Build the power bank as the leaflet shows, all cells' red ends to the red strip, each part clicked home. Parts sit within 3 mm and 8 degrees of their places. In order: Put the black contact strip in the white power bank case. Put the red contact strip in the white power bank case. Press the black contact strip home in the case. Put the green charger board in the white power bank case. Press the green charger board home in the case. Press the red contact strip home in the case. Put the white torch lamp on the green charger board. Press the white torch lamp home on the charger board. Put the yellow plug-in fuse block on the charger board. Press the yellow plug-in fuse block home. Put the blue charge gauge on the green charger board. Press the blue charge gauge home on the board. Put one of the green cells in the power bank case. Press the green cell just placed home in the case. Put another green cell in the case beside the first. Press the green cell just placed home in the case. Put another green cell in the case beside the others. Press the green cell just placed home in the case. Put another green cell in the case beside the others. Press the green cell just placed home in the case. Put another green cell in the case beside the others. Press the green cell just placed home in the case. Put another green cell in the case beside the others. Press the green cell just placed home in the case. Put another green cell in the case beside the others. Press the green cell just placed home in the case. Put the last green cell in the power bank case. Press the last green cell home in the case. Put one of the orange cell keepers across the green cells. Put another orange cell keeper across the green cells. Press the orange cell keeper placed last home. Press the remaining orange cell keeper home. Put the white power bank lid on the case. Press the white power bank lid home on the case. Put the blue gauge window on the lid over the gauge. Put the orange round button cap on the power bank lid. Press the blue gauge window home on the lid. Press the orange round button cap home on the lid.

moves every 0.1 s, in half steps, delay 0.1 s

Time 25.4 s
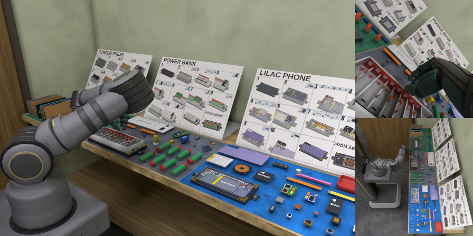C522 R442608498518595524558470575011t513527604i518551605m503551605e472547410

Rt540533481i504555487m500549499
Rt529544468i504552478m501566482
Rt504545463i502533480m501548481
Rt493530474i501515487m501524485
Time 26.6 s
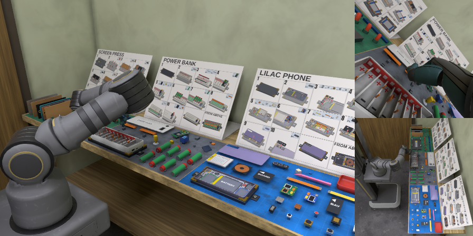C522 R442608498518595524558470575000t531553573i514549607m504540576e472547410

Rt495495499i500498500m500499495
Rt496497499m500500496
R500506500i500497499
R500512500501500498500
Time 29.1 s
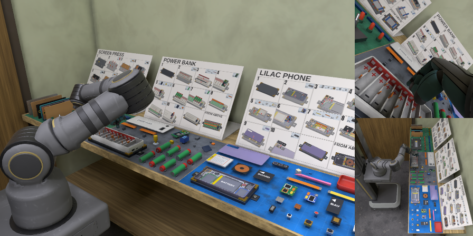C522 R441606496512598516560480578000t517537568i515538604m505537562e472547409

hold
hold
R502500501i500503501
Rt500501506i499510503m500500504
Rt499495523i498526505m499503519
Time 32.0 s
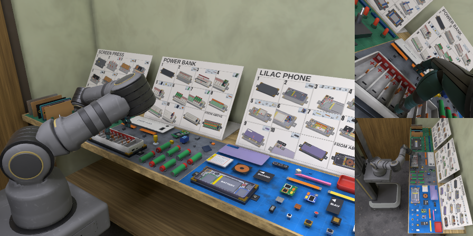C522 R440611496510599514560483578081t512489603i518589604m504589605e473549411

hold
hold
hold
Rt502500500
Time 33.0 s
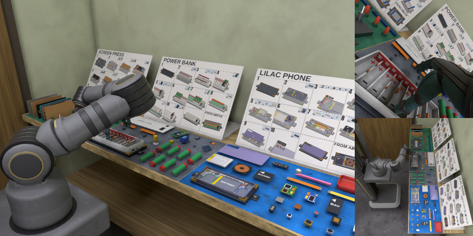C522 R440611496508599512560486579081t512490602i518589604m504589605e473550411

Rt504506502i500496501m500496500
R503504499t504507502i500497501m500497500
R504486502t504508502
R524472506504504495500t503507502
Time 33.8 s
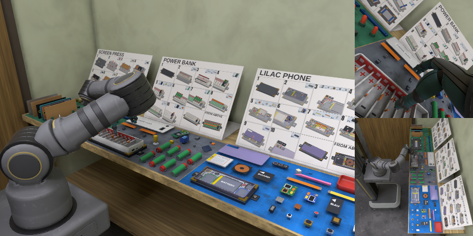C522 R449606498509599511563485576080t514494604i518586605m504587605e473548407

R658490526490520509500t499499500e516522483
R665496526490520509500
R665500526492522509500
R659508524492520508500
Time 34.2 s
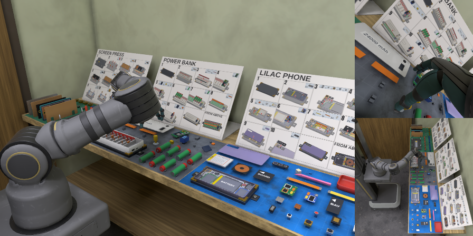C522 R475605502505600505572493569081t513493604i518586605m504587605e476551404

R647520523494520508500e503536529
R615538516495514507500e504542528
R576554510497510503500e504542528
R541548506
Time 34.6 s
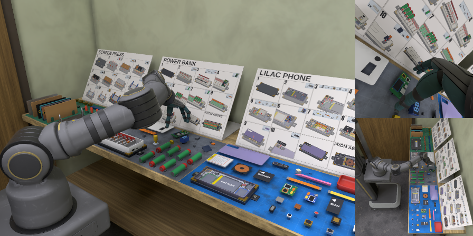C522 R498608505500600500579500561081t513493604i518586605m504587605e477557408

R516530503
hold
hold
hold
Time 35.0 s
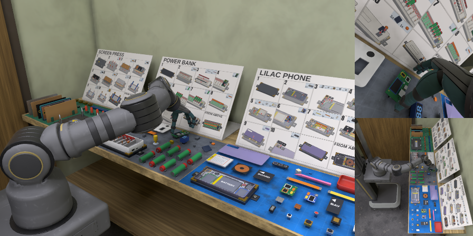C522 R502614506500600500580500560081t513493604i518586605m504587605e477561410

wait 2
R500510500
R500522500
R500532500499500502500
R500534500
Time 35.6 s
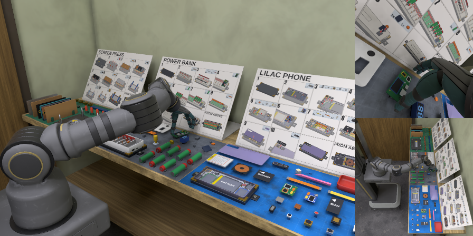C522 R502615506500600500580500560081t513493604i518586605m504587605e477561410

R500524500
hold
hold
hold
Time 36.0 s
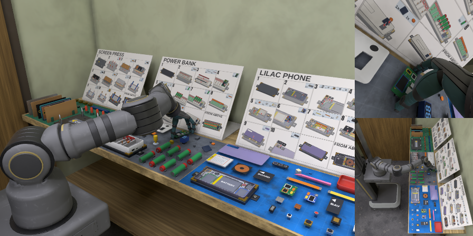C522 R501620506499600500580501560081t513493604i518586605m504587605e477563410

hold
Rt500505500i500494500m500495500
hold
Rt500505500i500495500m500495500
Rt500504500i500495500m500495500
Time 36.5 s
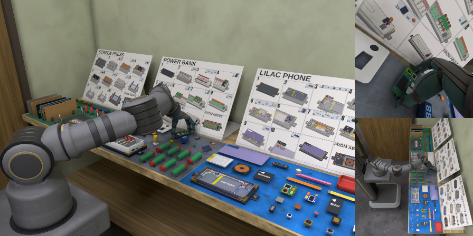C522 R501620506500600500580501560071t513497605i518580605m504582605e477563410

Rt500505500i500495500m500495500
Rt499500500i500499500m500495500
Rt500501500i500499500m499500500
Rt500506501i500496501m500499500
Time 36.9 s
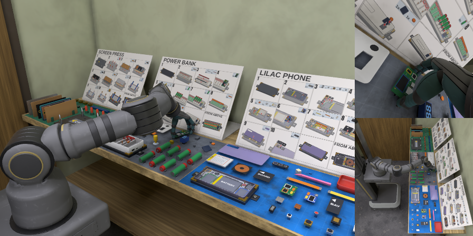C522 R501620506500600500580501560068t513498604i518578605m504578605e477563410

Rt500510501i500494501m500499500
Rm500498500
R500496500
R500490500
R500478500
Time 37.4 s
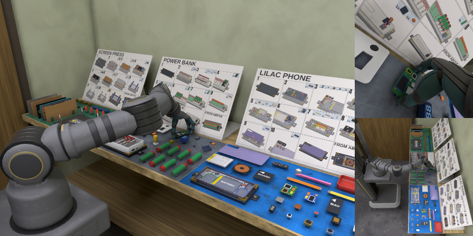C522 R501620506499600500580501560066t513500605i518578606m504578605e477563410

R500468500t501507501
R500468500
R500478500
hold
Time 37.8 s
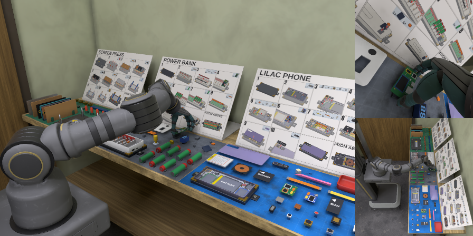C522 R501615506500600500580501560066t513500605i518578606m503578605e477561410

hold
hold
hold
R489470491499500497500e501490492
R473444482495496496500
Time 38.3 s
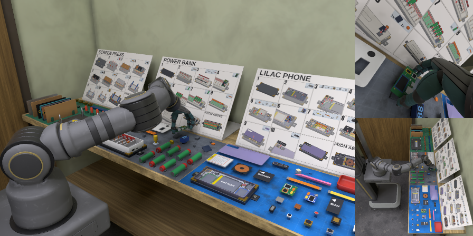C522 R501614506500600500580501560066t513500605i518578606m503578605e477560410

R442436462489492491500
R413450444482486486500
R391472430477482484500e491446466
R381486421474482480500e487450469
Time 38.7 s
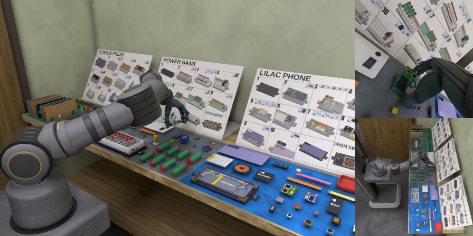C522 R494605501504600495577500563066t513500605i518578606m503578605e476554406

R378496420474480480500e483454478
R378500420474480478500e479454487
R384506425476482479500e479458498
R396512432480484481500e480466507
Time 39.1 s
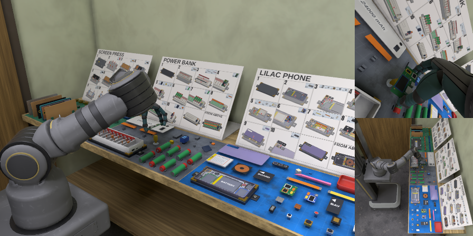C522 R474604488518597482570500572066t513500605i518578606m503578605e474545401

R420524447484488487500e486482513
R446534464489492491500
R471530481493496495500
hold
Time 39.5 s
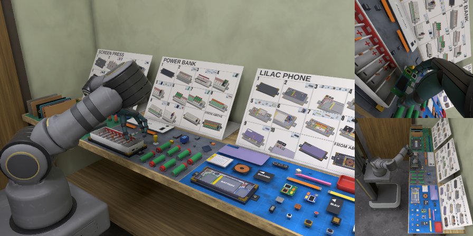C522 R459607478529592475564501577066t513500605i518578606m503578605e471541403

R497506497
hold
R501500498
hold
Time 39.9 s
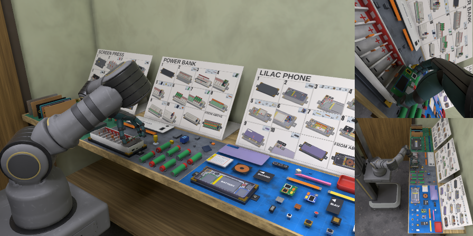C522 R458609476530592474563501577066t513500605i518578606m503578605e471541404

R500502500
R500506500
R500510500499500502500
R500512500
R502510501
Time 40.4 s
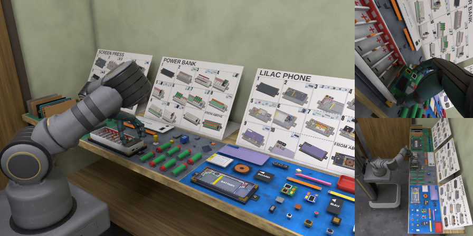C522 R458610476530592474563502577066t513500605i518578606m503578605e471541404

hold
hold
hold
Rt501506500i499496500m501499500
Rt500502500i500499500m500499500
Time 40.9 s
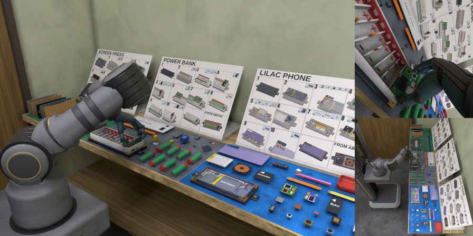C522 R458611476529592474563502577066t513500605i518578606m503578605e471542405

Rt500499500i500501500m500501500
Rt500499500i500501500m500502500
Rt500498500i500502500m500503500
Rt500498500i500502500m500503500
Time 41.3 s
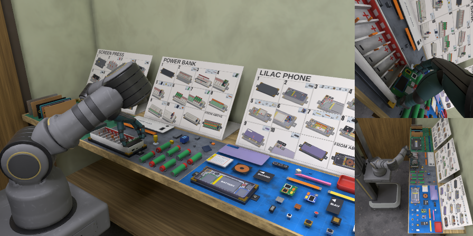C522 R458611477529592474563502577068t513498604i518579605m504579605e471542405

Rt500497500i500503500m500503500
Rt500499500m500504500
Rt500499500i500502500m500503500
hold
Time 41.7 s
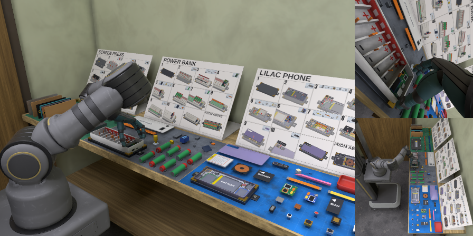C522 R458611477529592474563502577075t513495604i518583605m504582605e471542405

R502498501502498501500
R503492512512494503500
R509486525521488507500
R513484536532484516500
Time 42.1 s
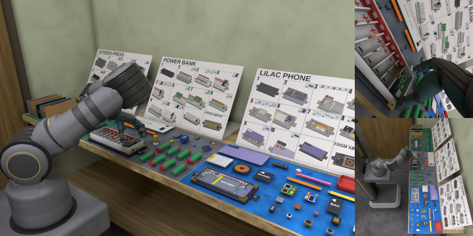C522 R458611478529593477562500579076t513495604i518584605m504584605e471542404

R519486538538480523500e532530435
R522492535542476533500e540550417
R524496530543476536500
R518498519531482529500
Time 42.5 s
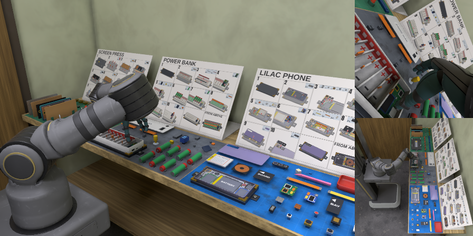C522 R460609485516599501553491584076t513495604i518584605m504584605e475546395

hold
R503498503
hold
hold
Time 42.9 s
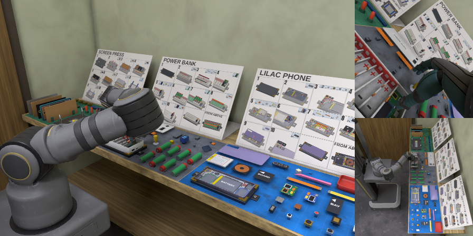C522 R461609487506599512549486586076t513495604i518584605m504584605e479552386

hold
R500514500
R500528500
R500538500
R500536500
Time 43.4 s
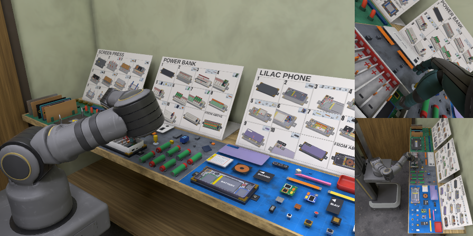C522 R462612487506599512549486586076t513495604i518584605m504584605e479552387

R500532500
R500528500
R501528498
R503534499
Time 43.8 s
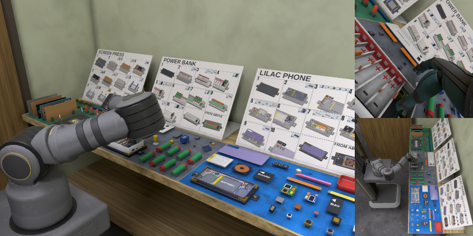C522 R461615487506599512549487586077t512494604i518584605m504584605e480554388

hold
R501528498
R502510496
R503488497
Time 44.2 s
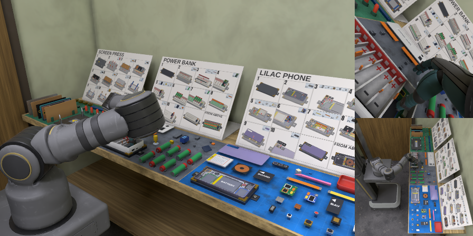C522 R461616487504599510549490587076t511495604i518584605m504584605e479554389

R503466497t502500500e498494484
R503450499t502499500
R500456500t500499500
hold
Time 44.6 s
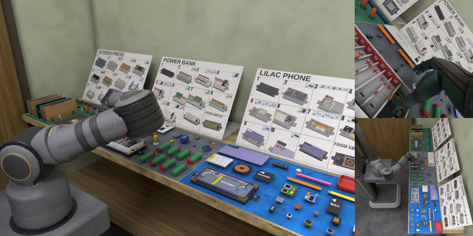C522 R462611487506599511549487586076t513495604i518584605m504584605e479553387

hold
hold
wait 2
Rt514507501i500507498m500503500
Rt539531496i502519492m500512499
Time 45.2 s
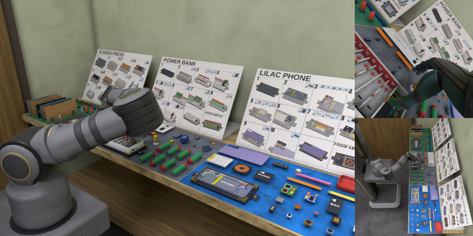C522 R461609487506599512549486586077t513494604i518584605m504584605e479552386

Rt548555482i503528484m500528493
Rt531570466i504525482m500537484
Rt498566462
Rt483543473
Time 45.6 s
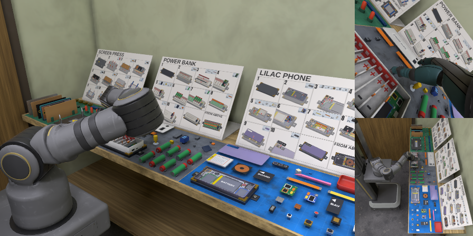C522 R461609487506599512549486586055t565544589i521610591m504612599e479552386

Rt487517490i501505496m500506494
Rt493502501i497493507m500497502
Rt496489508i492469520m499467516
Rt489477510i492441523m500426506
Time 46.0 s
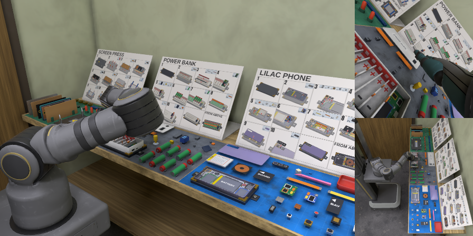C522 R461609487506599512549486586025t551584565i522617586m503626589e479552386

Rt480467506i496435511m502421475
Rt474464496i499456502m502448461
hold
Rt488485497i500494498
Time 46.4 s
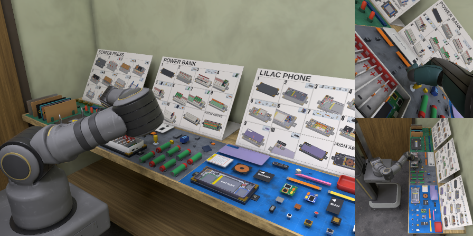C522 R461609487506599512549486586000t531553573i514548607m505540577e479552386

Rt494494498m500499494
R495500502503502499500t498498498i501496499
R470498514509508493500t498498498i501496499
R439494526518516488500t499499499i500497499
